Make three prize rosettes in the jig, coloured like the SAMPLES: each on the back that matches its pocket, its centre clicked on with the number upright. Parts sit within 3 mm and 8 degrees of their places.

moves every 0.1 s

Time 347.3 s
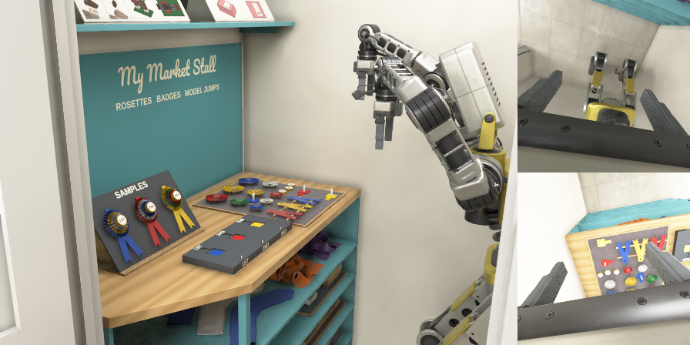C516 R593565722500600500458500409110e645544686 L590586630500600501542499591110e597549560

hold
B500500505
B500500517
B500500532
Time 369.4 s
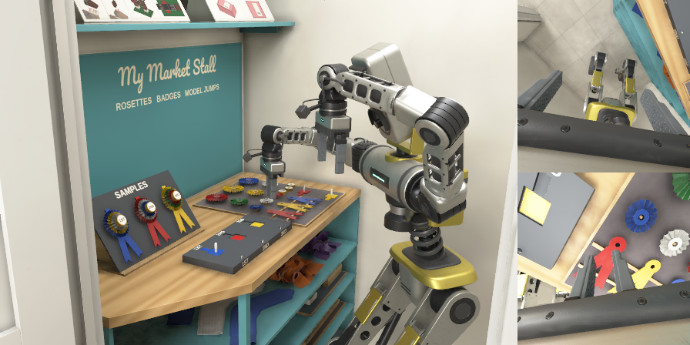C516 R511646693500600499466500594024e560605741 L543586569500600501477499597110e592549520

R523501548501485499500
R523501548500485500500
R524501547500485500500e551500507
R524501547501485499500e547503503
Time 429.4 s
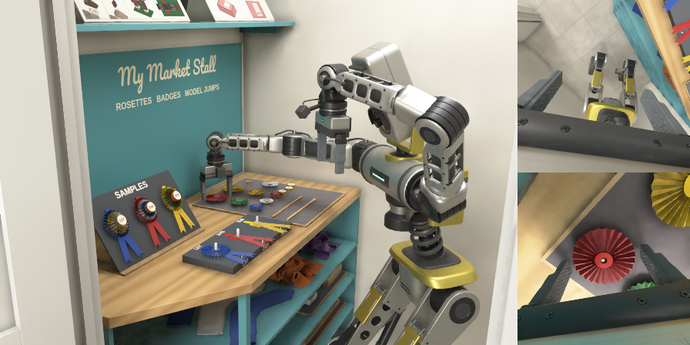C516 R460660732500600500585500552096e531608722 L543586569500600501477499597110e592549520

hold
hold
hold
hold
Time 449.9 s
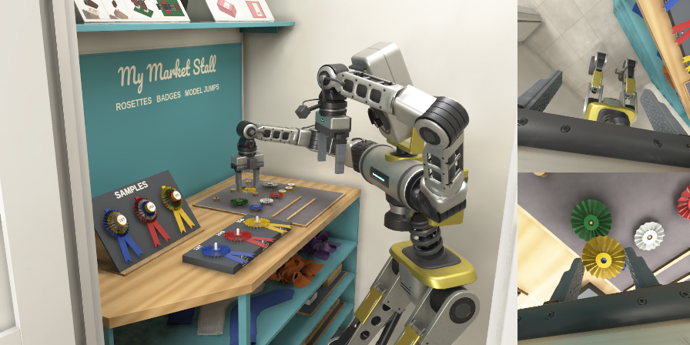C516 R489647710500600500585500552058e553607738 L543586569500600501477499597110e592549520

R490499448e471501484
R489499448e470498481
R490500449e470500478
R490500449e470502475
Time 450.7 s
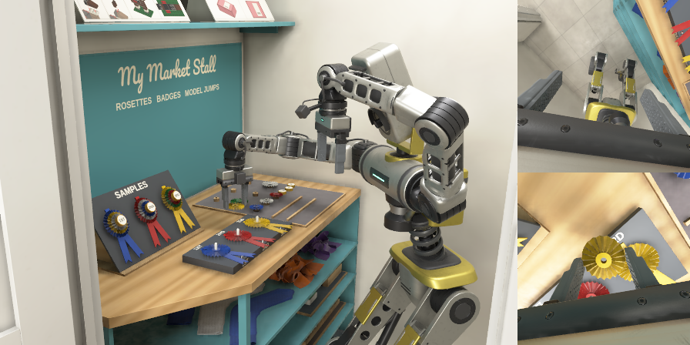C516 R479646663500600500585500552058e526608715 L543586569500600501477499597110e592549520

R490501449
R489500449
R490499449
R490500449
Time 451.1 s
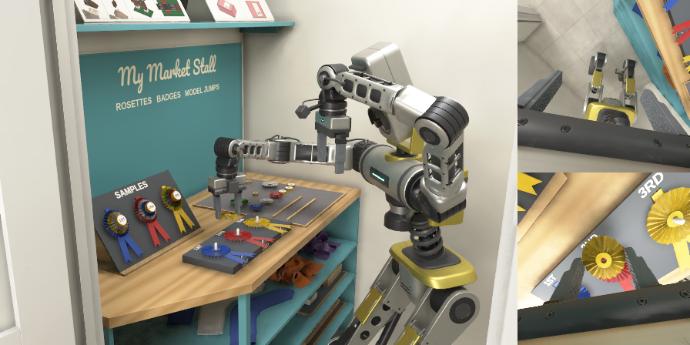C516 R475646641501600500585499552058e516607697 L543586569500600501477499597110e592549520

R490500449
R490499449
R491500451
R492502458
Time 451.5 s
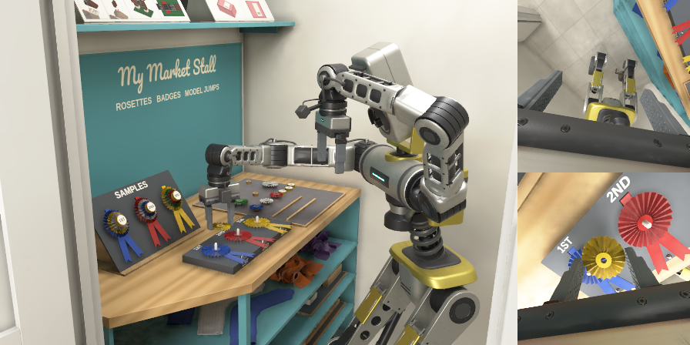C516 R470646618501600500585499552058e512605675 L543586569500600500477499597110e592549520

R493504467
R495507479
R498510489
R499507496
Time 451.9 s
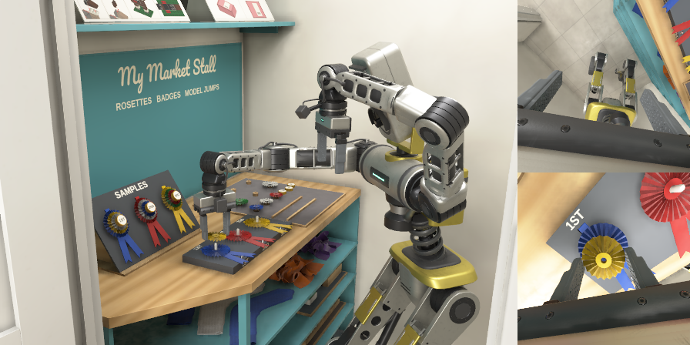C516 R468649608501600500585499552058e512605663 L543586569500600501477499597110e592549520

hold
hold
hold
R500504500
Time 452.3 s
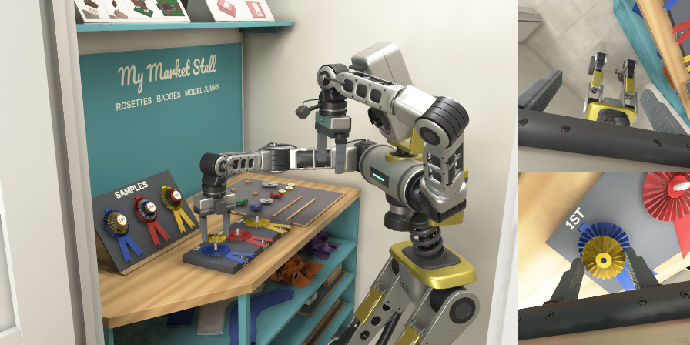C516 R468650607500600500585500552058e512606663 L543586569500600501477499597110e592549520

R500508500
R500510500
R500510500
R500512500
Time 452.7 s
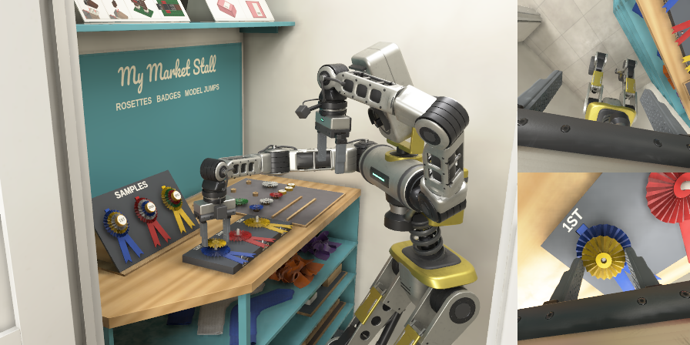C516 R468654607500600500585500552058e512607663 L543586569500600501477499597110e592549520

R500514500
R500509500
hold
hold
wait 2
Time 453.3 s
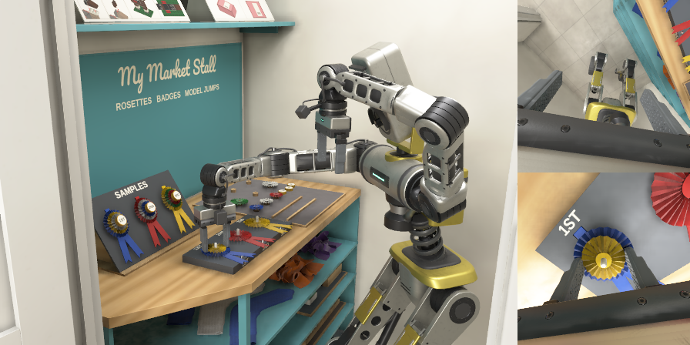C516 R468657607500600500585500552058e512609664 L543586569500600501477499597110e592549520

R500500500500500500514
hold
hold
hold
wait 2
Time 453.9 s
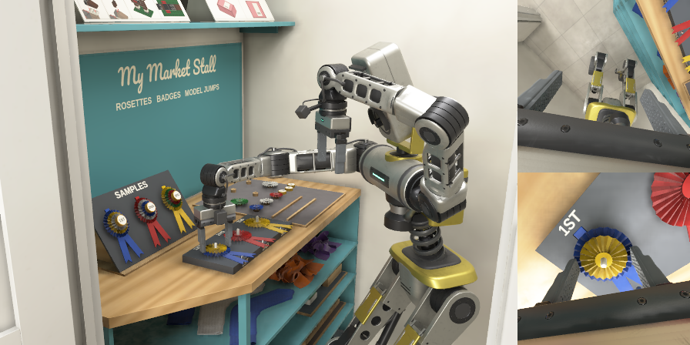C516 R468657607500600500585500552072e512609664 L543586569500600501477499597110e592549520

R500491500500500500506
R501481503
R504474513
R506472525
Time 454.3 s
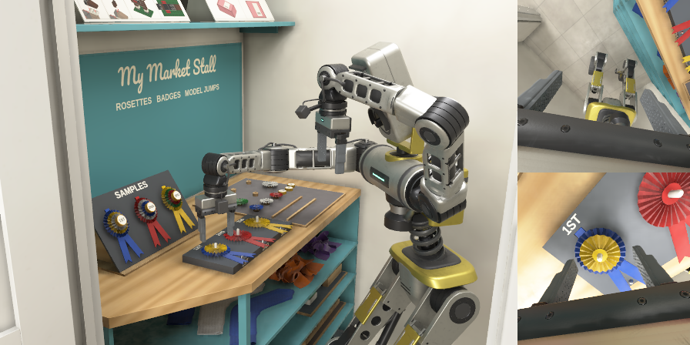C516 R469649611500600500585500552078e512606667 L543586569500600501477499597110e592549520

R509481539
R512492548
R513499552
R513501553
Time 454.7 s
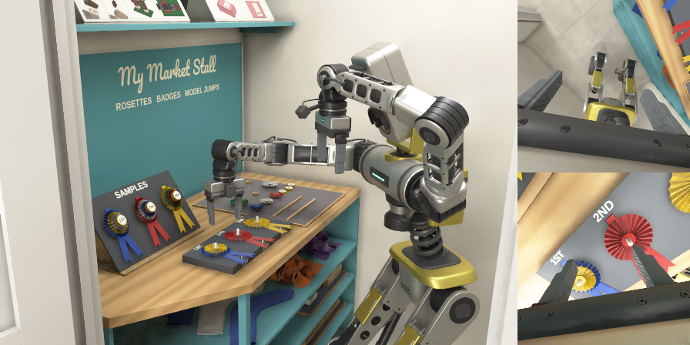C516 R474645632500600500585500552078e513606688 L543586569500600501477499597110e592549519

R513502553
R513502553
R514502553
R514501552
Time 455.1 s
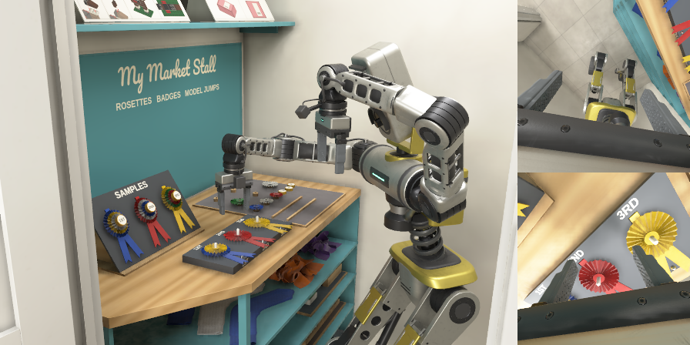C516 R481646656500600500585500552078e522608709 L543586569500600501477499597110e592549519

R513501552
R513501552
R513502552
R512501553
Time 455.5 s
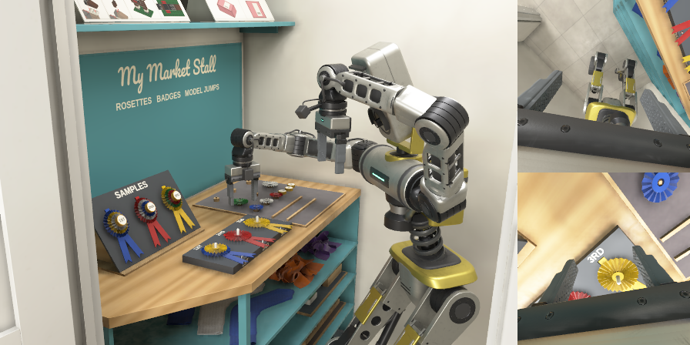C516 R487646679500600500585500552078e535608726 L543586569500600501477499597110e592549519

R512501553
R513501552
R513501552
R513501552
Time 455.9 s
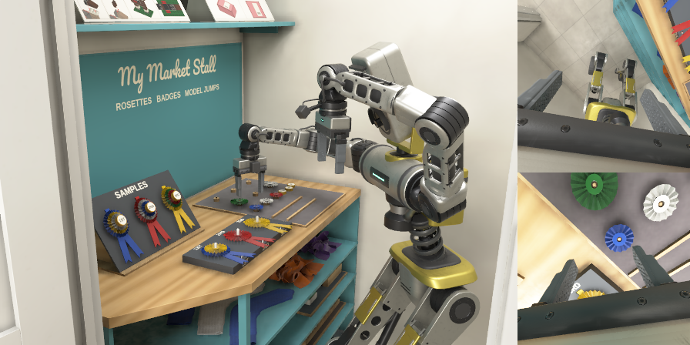C516 R492647703500600500585500552078e551607737 L543586569500600501477499597110e592549519

R513502552
R513501552
R513501552
R513501552
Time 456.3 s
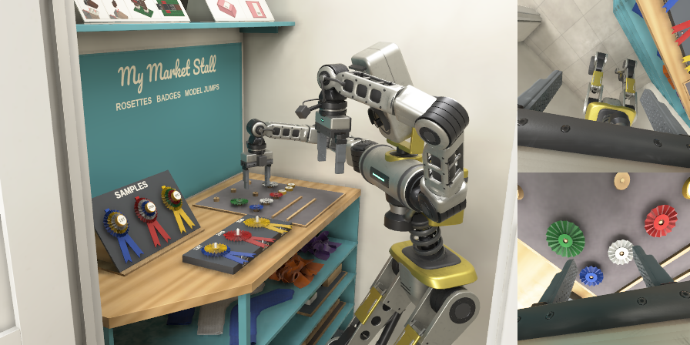C516 R499647726500600500585500552078e566604743 L543586569500600501477499597110e592549519

R513501552
R513501553
R513502553e517499504
R513502552e513501502
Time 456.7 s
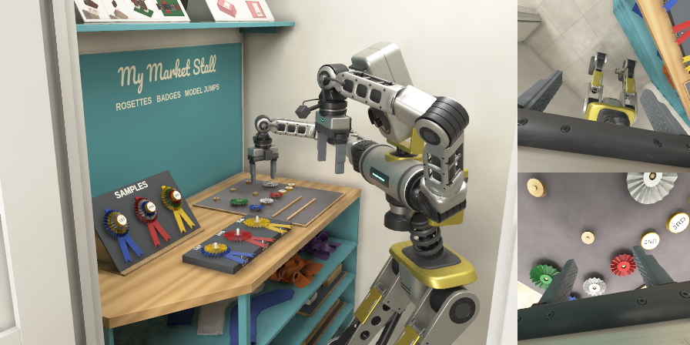C516 R505648749500600500585500552078e575603745 L543586569500600501477499597110e592549519

R512501551
R512502549
R511503543
R509505535
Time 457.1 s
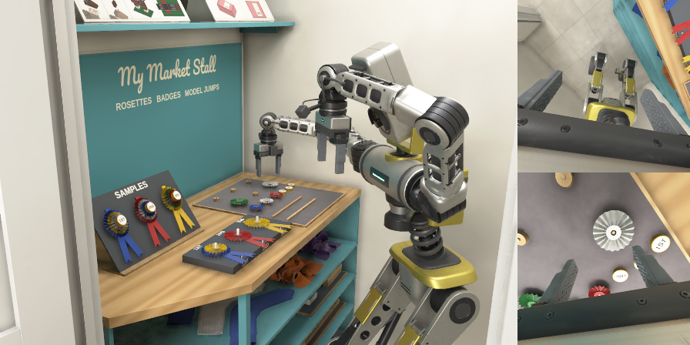C516 R510649770500600500585500552078e577602746 L543586569500600501477499597110e592549519

R505508523
R502510512
R501507505
hold
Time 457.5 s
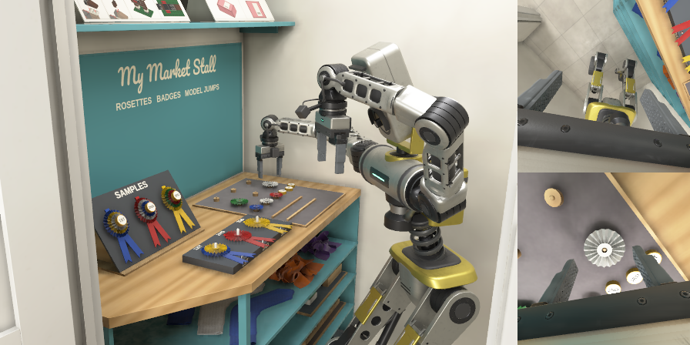C516 R511652775500600500585500552078e577602745 L543586569500600501477499597110e592549520

hold
hold
R500509500
R500517500
R501519500
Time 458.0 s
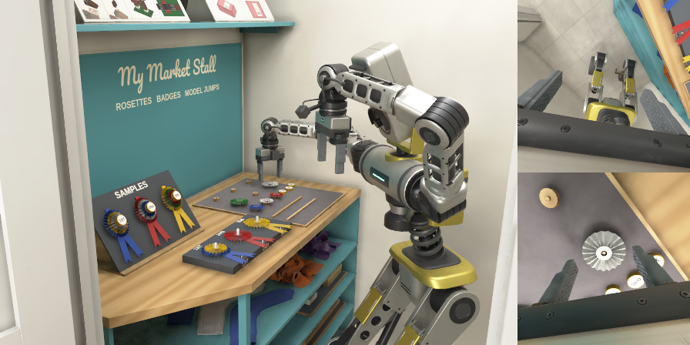C516 R511656775500600500585500552078e577602745 L543586569500600501477499597110e592549520

R501517500
R500510500
hold
hold
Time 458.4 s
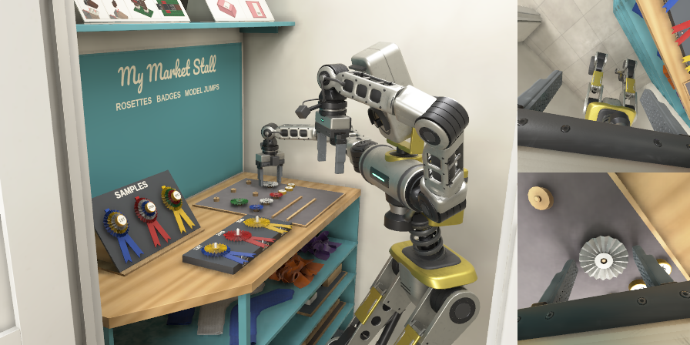C516 R511661775500600500585500552078e577602745 L543586569500600501477499597110e592549520

hold
R500500500500500500480
hold
hold
hold
